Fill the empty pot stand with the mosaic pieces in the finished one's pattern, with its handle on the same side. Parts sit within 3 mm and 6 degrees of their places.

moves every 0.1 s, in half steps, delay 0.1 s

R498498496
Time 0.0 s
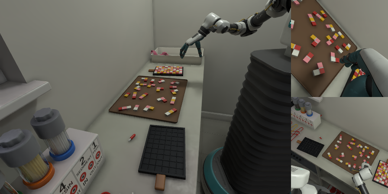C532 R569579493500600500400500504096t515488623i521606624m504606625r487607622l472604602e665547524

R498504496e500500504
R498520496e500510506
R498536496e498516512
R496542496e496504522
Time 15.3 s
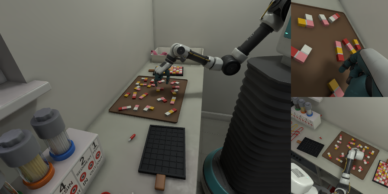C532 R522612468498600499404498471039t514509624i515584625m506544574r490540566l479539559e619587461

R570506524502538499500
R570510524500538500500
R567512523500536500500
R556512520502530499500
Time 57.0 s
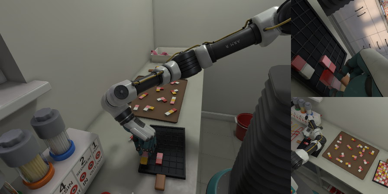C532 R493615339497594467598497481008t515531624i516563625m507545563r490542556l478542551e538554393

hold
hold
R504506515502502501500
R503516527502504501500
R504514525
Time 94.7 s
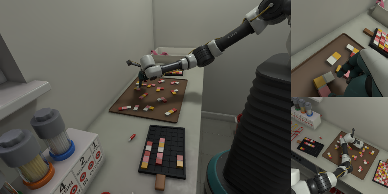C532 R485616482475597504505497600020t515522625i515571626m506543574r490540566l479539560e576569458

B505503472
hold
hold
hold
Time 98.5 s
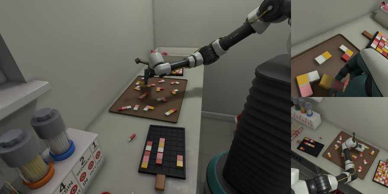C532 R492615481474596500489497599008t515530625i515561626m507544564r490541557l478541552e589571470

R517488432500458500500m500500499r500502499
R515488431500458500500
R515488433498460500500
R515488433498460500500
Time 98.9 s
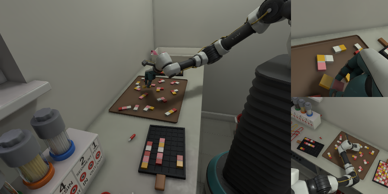C532 R496614467475597493461497592008t515530625i515561626m507545563r490543556l478542551e595572475

R515490433500458500500
R515492431500458500500
R515492431498460502500
R515490431498460502500
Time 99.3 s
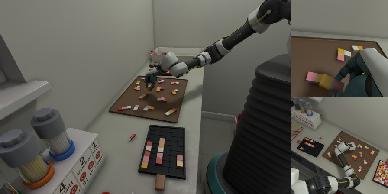C532 R498612453478597486436497577008t515530625i515561626m507545563r490543555l478542551e598573477

R515492431500458500500
R515492431500458500500
R515494431498460500500
R515494431498460500500
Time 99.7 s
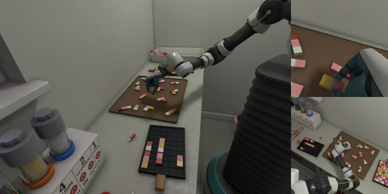C532 R502611438483596479415497553008t515530625i515561626m507545563r490543555l478542551e601576475

R513494431500458500500
R513494431500458500500
R513494431500460500500
R515496431500460500500
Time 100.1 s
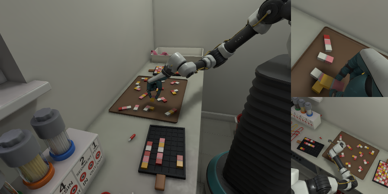C532 R504610426489596476405497530008t515530625i515561626m507545563r490543555l478542551e602578472

R515498431498458500500
R515498431498458500500
R513498431500460500500
R513498431500460500500
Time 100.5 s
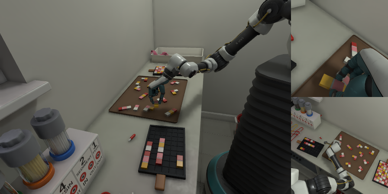C532 R507611412497596473400498502008t515530625i515561626m507545563r490543555l478542551e601582466

R513498431500458500500
R515500431498458500500
R515502431498460500500
R515502431500460500500
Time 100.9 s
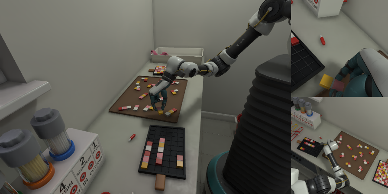C532 R510611398505596473403498474008t515530625i515561626m507545563r490543555l478542551e599585456

R515500429500460502500
R515502429500458500500
R515502431500458500500
R515502431500458500500
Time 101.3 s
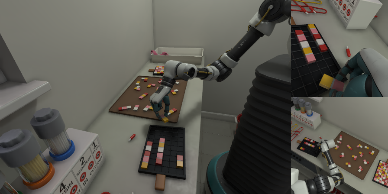C532 R513612385512596476415497448008t515530625i515561626m507545563r490543555l478542551e596587445

R515504429498460500500
R515504429498460500500
R515504429500460500500
R515502429500458500500
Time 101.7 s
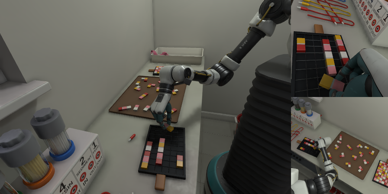C532 R516614371519596479433497426008t515530625i515561626m507545563r490543555l478542551e592586432

R515504431500460500500
R515504431500460500500
R517504432500460500500
R516502436500462502500
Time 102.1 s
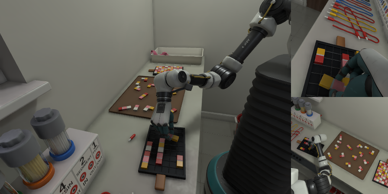C532 R518615357524596486456498410008t515530625i515561626m507545563r490543555l478542551e588582418

R513502445500468502500
R510502461500478500500
R508500475500486500500
R506498487500492500500
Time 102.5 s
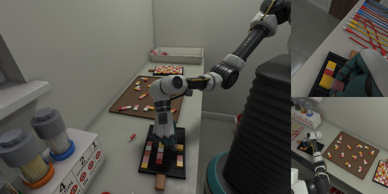C532 R521617346526596491478497403008t515530625i515561626m507545563r490543555l478542551e583575406

hold
hold
hold
hold
hold
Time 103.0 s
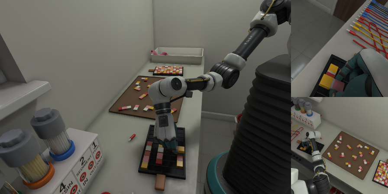C532 R521617345527596492481497402008t515530625i515561626m507545563r490543555l478542551e583574405

hold
R502498502
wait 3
R500502502
R499506504500502502500
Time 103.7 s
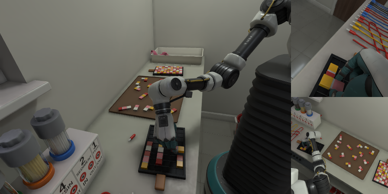C532 R521617345527596492481497402008t515530625i515561626m507545563r490543555l478542551e582574405

R499512504
R502516500
R502514498
R502510498
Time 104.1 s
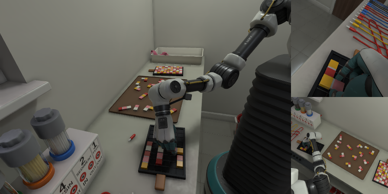C532 R520621345526596492480497402008t515530625i515561626m507545563r490543555l478542551e583574405

R502508500
R502504500t501510498i502491498
R502500500t500503499i500497499
Rt500499500i500501500
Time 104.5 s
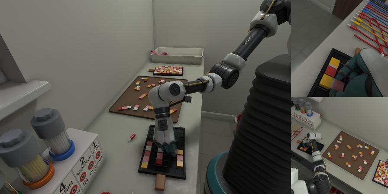C532 R520622345526596492480497402009t515530625i516562626m507545563r490543555l478542551e583574405

Rt500497500i499503500
Rt500495500i500505500
Rt500495500i500506500m500499505r500498504l500499501
Rt500498500i500504500m500499504l501498505
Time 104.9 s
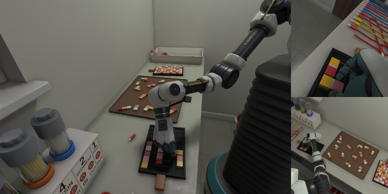C532 R520623346526596492480497402015t515526625i515566626m507545563r490543556l478542551e583574405

Rm500498508r500498507l500499504
R504494499t500501500m500498504r500500504l500499503
R504486499m500499504r500500502l500500502
R502476500m500500502r500500502
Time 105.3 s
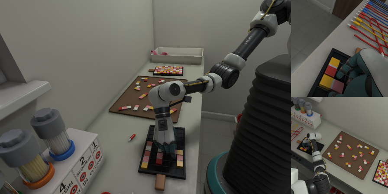C532 R520622345526596492480497402016t515525625i515569626m507542570r490541562l478540556e583574405

R499468504l500500502
R498466514502504500500t500496500i500504500m500501502r500500502
R493474529502508502500t500485500i500515500r500500502l500500502
R486484550501512504500
